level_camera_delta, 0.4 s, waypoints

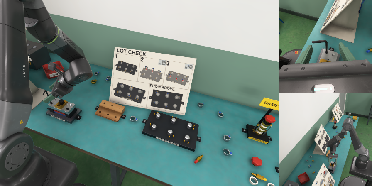R -387 579 598, -77 64 2, -4 -7 100, 72. Base. Camera 716, 4 68 73, 100 -5 0

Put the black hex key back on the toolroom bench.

R500500504495493501468 B500500500
